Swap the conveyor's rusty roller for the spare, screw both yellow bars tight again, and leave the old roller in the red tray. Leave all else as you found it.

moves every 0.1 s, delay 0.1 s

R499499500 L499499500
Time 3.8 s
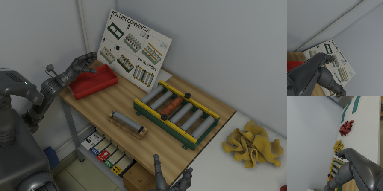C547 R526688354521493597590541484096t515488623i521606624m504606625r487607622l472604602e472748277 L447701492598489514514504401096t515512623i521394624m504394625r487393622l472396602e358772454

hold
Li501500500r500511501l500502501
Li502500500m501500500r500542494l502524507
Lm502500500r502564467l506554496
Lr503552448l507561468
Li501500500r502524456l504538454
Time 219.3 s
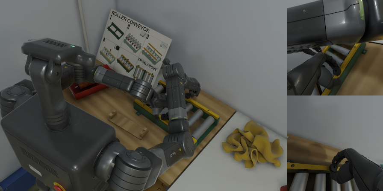C547 R557734473500600500592499539030t514524624i524569626m506569625r490541565l479539559e536714388 L526734440500600500408500460036t515479625i523428626m506428626r490459566l478461560e433690467

R500498499 L500498499
R499495499 L500495499500501500500
R499488499t499500500i500499500 L499490499
R499481500 L499483499
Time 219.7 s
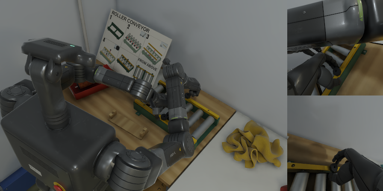C547 R557734472500600500592500539037t516521624i524573626m506573625r490540566l479539559e536713388 L526734440500600500408500461036t515479625i523428626m506428626r490459566l478461560e434690467

R499474498500499499500t500496500i500504500m500505500 L497477500t500504500i501495500m500496500
R499471495500497498500t500490500i500510500m500510500 L494472501501502499500t500510500i501490500m500490500
R500473490501493497500t500485500i500515500m500515500e515493493 L488470504502504497500t500515500i500485500m500485500
R502476485502488496500t500482500i500517500m500517500e522497483 L480470506504507495500t500517500i500483500m500483500
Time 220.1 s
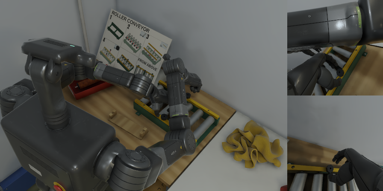C547 R557726472501600500592499540045t515517624i524577626m506577626r490540566l479539559e537711389 L526727440500600500408500462044t515483625i524424626m506424626r490459566l478461560e433687468

R502480480503484495500i500513500e524502474 L472471509506509492500t500513500i500487500m500487500
R502483477503481494500 L465473511507511491500
R502484476503480494500 L461473512508512490500
R503485475503480494500 L459474514508513490500e442491513
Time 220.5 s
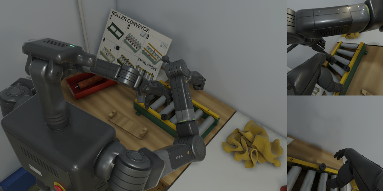C547 R558717464508600505580490559080t515500624i524594626m506594626r490540566l479539559e548712378 L515715444511599508404513474079t515500625i524406626m506406626r490459566l478461560e416682475

R503485475504480494500 L460475513508513490500e439490510
R503485474504480493500 L464477512507512491500
R504485475504480493500 L472482509506510493500
R504485475503480493500 L481487506504507495500
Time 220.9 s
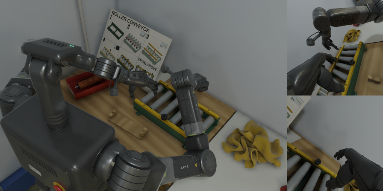C547 R560713457513598512563482575080t515499624i524594626m506594626r490540566l479539559e553713368 L503706448524596515404526491080t515501625i524406626m506406626r490459566l478461560e399679478

R504486475503481494500 L489492503502504497500
R504485474504481494500 L495496501
R504486475504481494500
R504487478503482494500
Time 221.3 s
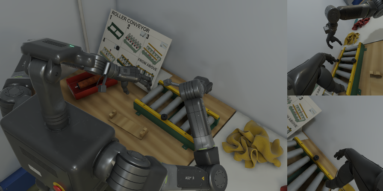C547 R561707448518596521540474588080t515499624i524594626m506594626r490540566l479539559e559712353 L498703450530594516405531498080t515501625i524406626m506406626r490459566l478461560e390678477

R502489482502486496500
R501492488501490497500
R500495493501494499500
R500497497
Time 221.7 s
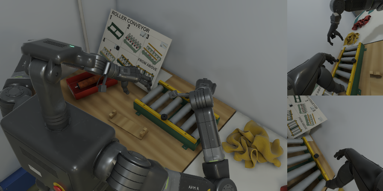C547 R563703441519594528521469593080t515499624i524594626m506594626r490540566l479539559e563710342 L498703450530594516405531498080t515501625i524406626m506406626r490459566l478461560e390678477

hold
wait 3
R499499499
R499500499
hold
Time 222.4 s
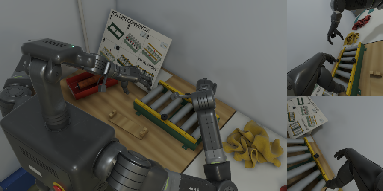C547 R563703440519594529518468593080t515499624i524594626m506594626r490540566l479539559e563709341 L498703450530594516405531498080t515501625i524406626m506406626r490459566l478461560e390678477

hold
L499499499
hold
hold
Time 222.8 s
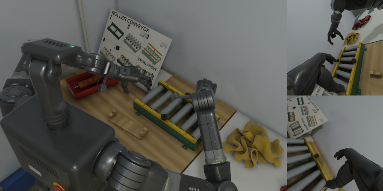C547 R563703440519594529518468593080t515499624i524594626m506594626r490540566l479539559e563709340 L498703450530594516405531498080t515501625i524406626m506406626r490459566l478461560e390678477

hold
hold
hold
hold
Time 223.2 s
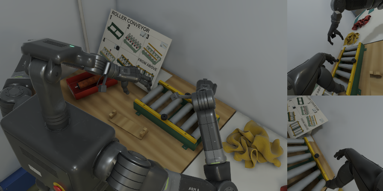C547 R563703440519594529518468593080t515499624i524594626m506594626r490540566l479539559e563709340 L498703450530594516405531498080t515501625i524406626m506406626r490459566l478461560e390678477

done
